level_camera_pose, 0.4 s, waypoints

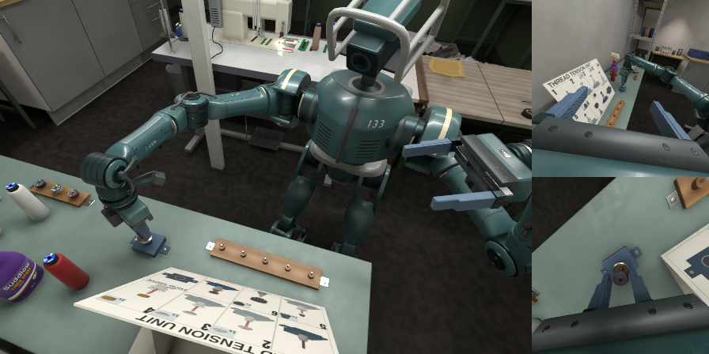R -293 583 350, 1 100 0, 78 0 -63, 32. L 259 309 292, -98 20 1, 2 7 100, 110. Base. Camera 1509, 2 74 67, 100 -2 0
R427646338501600500578500437032 L565577323402520501502507600110 B500500500

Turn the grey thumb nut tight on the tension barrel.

R427646338501600501588500452032
